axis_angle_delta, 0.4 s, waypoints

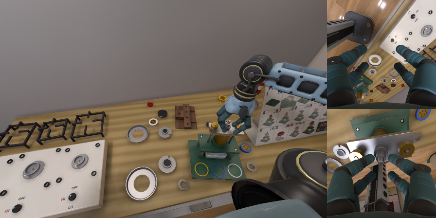R 288 -404 247, -8 7 -99, -65 -76 0, 23, tips 18 -19 131, 19 19 131, -19 20 131, -19 -19 131. L 303 240 424, 0 0 -100, 94 33 0, 49, tips 19 33 131, 19 -33 131, -19 -33 131, -19 33 131. Base. Head -29 46. Camera 123 -39 669, 61 -33 -72, -48 -88 0

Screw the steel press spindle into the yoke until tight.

right position: 0.0 0.1 0.1; rotation: -0.24 -0.18 -0.95 0.1; gripper: 1.2; thumb: 0.0 0.6 0.0; index: 0.0 -0.4 0.0; middle: 0.0 -0.4 0.0; ring: 0.0 0.4 0.0
left position: 0.0 0.0 0.0; rotation: -0.04 0.05 1.00 0.7; gripper: 5.0; thumb: 0.0 0.0 0.0; index: 0.0 0.0 0.0; middle: 0.0 0.0 0.0; ring: 0.0 0.0 0.0
base: 0.0 0.0 0.0
head: 0.1 0.0
